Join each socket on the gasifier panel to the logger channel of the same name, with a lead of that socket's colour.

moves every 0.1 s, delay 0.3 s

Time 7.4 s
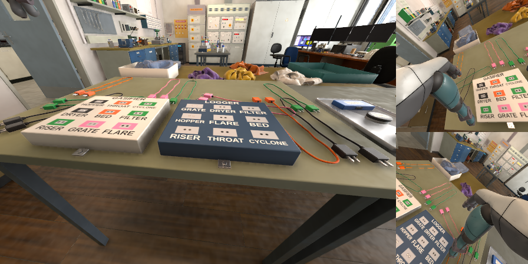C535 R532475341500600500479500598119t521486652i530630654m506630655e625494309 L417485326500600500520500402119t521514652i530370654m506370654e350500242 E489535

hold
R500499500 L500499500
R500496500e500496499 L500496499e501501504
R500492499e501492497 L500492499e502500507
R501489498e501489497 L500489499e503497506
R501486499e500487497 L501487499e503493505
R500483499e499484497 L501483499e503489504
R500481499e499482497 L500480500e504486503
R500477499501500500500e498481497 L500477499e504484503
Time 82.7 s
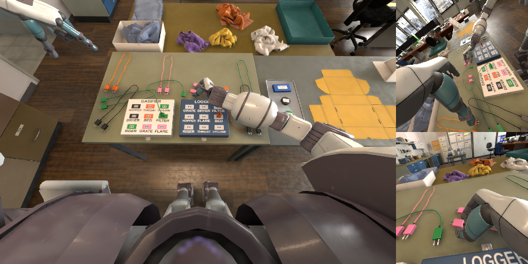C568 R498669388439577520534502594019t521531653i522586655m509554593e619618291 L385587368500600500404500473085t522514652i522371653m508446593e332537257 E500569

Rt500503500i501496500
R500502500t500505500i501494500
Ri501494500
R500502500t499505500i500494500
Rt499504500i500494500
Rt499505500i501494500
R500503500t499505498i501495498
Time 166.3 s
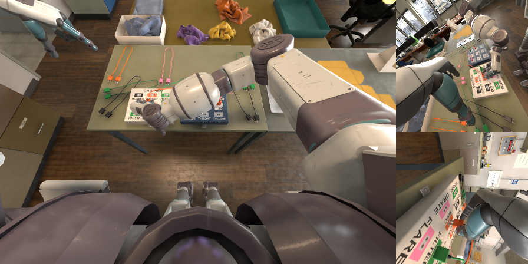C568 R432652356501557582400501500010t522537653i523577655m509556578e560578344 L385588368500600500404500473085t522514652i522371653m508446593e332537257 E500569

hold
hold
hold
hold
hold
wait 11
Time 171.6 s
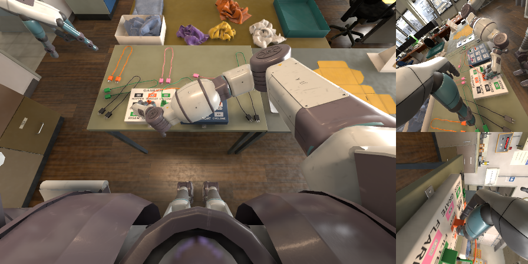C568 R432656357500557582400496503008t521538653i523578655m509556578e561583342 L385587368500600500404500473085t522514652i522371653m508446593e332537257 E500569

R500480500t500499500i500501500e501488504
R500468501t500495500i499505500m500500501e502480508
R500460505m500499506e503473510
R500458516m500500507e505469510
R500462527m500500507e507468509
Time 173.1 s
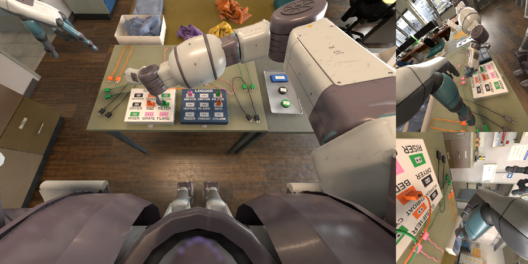C568 R432629383500557582400497503020t521530654i523586655m509555591e566559349 L385587368500600500404500473085t522514652i522371653m508446593e332537257 E500569

hold
R500501500
hold
hold
hold
hold
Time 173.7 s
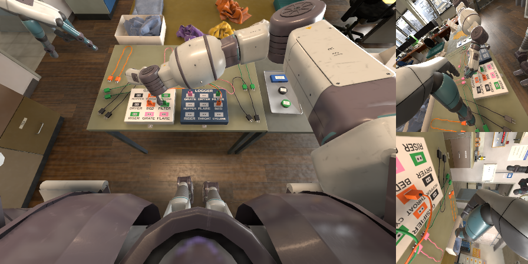C568 R432630383500557582400496503019t521530654i523586655m509554593e566560349 L385587368500600500404500473085t522514652i522371653m508446593e332537257 E500569

B501499500
B504495500
B509489500
B515483499
B520478499
B524473499
B527469499
B529466499
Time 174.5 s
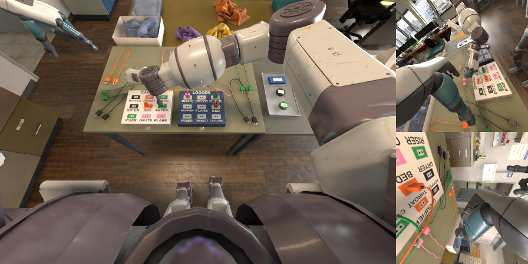C568 R432630384500557582400497503019t521530654i523586655m509554593e567560350 L385587368500600500404500473085t522514652i522371653m508446593e333537258 E500569

B529465499
B529465499
B529467499
B527469499
B524472499
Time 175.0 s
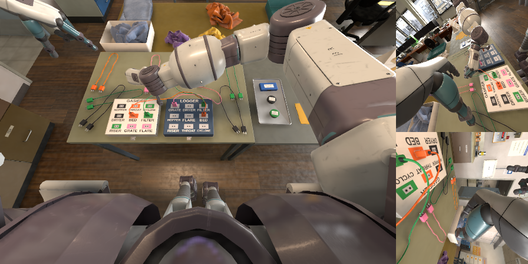C568 R432630383500557582400496503019t521530654i523586655m509554593e566560349 L385587368500600500404500473085t522514652i522371653m508446593e332537257 E500569

B520477499
B516482499
B510488499
B505494500
hold
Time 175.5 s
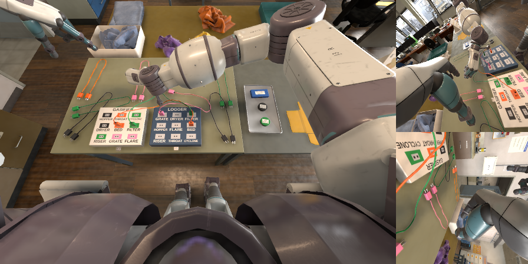C568 R432630383500558582400496503019t521530654i523586655m509554593e564560347 L385587368500600500404500473085t522514652i522371653m508446593e331537255 E500569

hold
hold
hold
hold
hold
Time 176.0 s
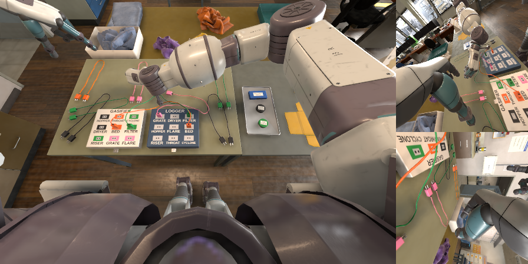C568 R432630384500557582400496503019t521530654i523586655m509554593e566560349 L385587368500600500404500473085t522514652i522371653m508446593e333537257 E500569

hold
hold
hold
hold
hold
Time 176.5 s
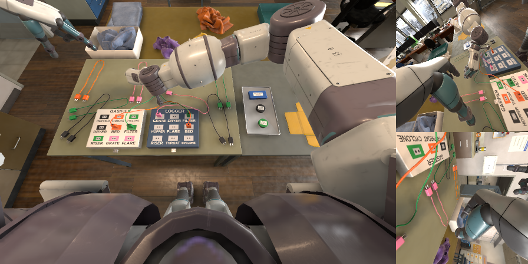C568 R432630383500557582400496503019t521530654i523586655m509554593e566560349 L385587368500600500404500473085t522514652i522371653m508446593e332537257 E500569

hold
R502501500499500499500
R504502500498501499500e504504499
R507503501497501498500e508508497
R511506501496501497500e510510497
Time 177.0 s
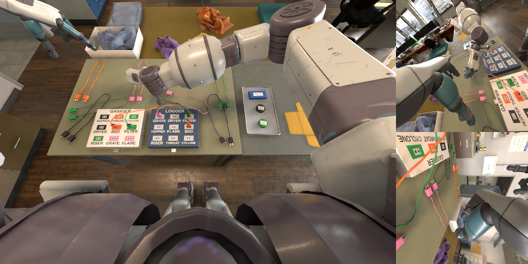C568 R432630383500558582400497503019t521530654i523586655m509554593e566560349 L385587368500600500404500473085t522514652i522371653m508446593e332537257 E500569

R514506501495501496500e512510496
R516508499493501496500e514513495
R519507499492501496500e517514493
R521509497491501495500e519516492
R524510497490500495500e521518491
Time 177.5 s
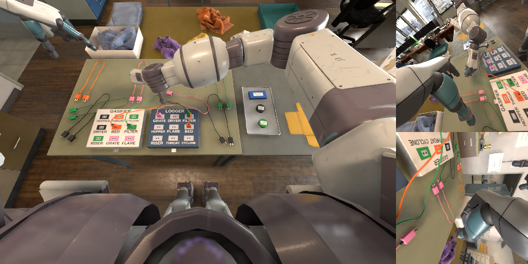C568 R438633383505563577400502504019t521530654i523586655m509554593e570564347 L385587368500600500404500473085t522514652i522371653m508446593e332537257 E500569

R525511495488498495500e523519489
R527509493488497495500e525519487
R528508491487496496500e526519485
R529508489486495497500e528521483
R530505488486494499500e529521481
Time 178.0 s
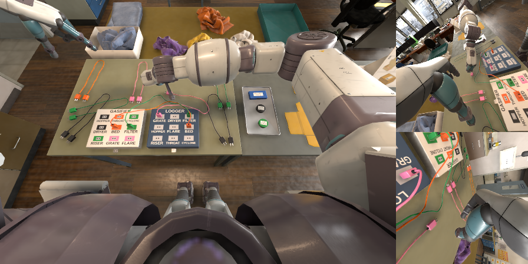C568 R451639381510576564401512502019t522530654i523586655m509554593e581573343 L385587368500600500404500473085t522514652i522371653m508446593e332537257 E500569

R531503486486492500500e531520479
R531500486487491502500e531518478
R531498485487490504500e531517476
R531495484488490505500e531515476
R531492483489489506500e530512476
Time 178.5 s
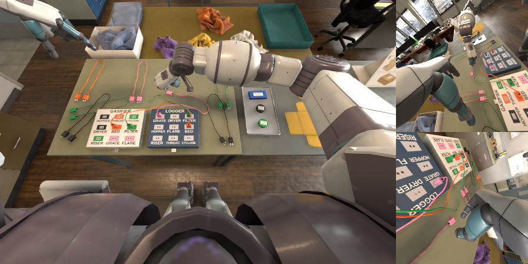C568 R465642374507588546402514488019t522530654i523586655m509554593e597584333 L385587368500600500404500473085t522514652i522371653m508446593e332537257 E500569

R531492481489489507500e529507477
R531491478488490506500
R531493472486490503500e525492486
R532496464483491498500e522484494
R534499458480492493500e519474501
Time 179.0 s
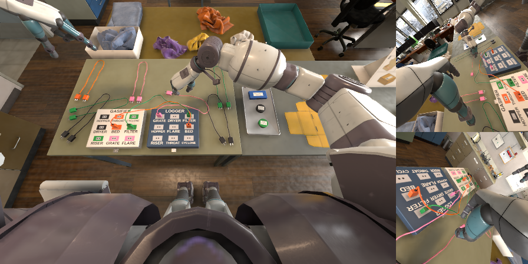C568 R483639363488596525406497465019t522530654i523586655m509554593e614591320 L385587368500600500404500473085t522514652i522371653m508446593e332537257 E500569

R534501458479493489500e515469505
R532500463481495487500e510469508
R531500467482497487500e507471508
R530500471484498487500e506474507
R529497476486499487500e505475506
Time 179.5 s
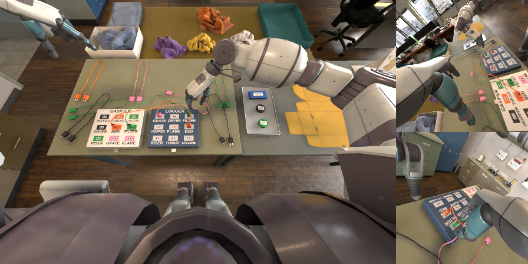C568 R501637342494600492412491454019t522530654i523586655m509554593e627581317 L385587368500600500404500473085t522514652i522371653m508446593e332537257 E500569

R527496479487499488500e504478505
R524495482488499490500e504480504
R521495484489500491500e503483503
R518495487491500492500e503486502
R515495490493500493500e502488502
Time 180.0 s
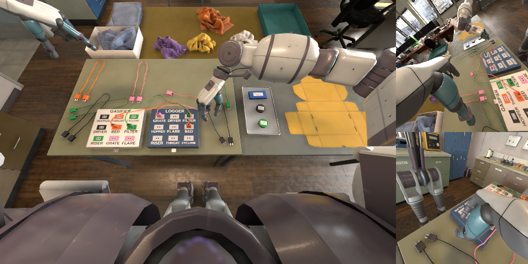C568 R517635326515593467412497452019t522530654i523586655m509554593e631567319 L385587368500600500404500473085t522514652i522371653m508446593e332537257 E500569

R511497493495500495500e501491502
R507498495497500496500e501494501
R504499497498500498500e500497501
Re500499500
hold
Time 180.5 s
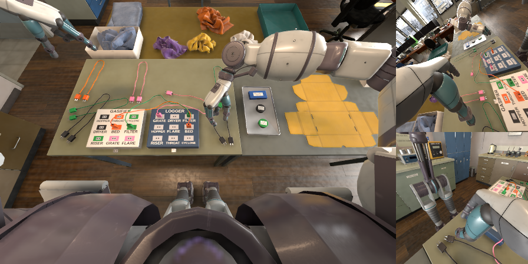C568 R526633320525586455412501452019t522530654i523586655m509554593e633560320 L385587368500600500404500473085t522514652i522371653m508446593e332537257 E500569

hold
R500510500
R500522500
R500538500
R500548501e490520502
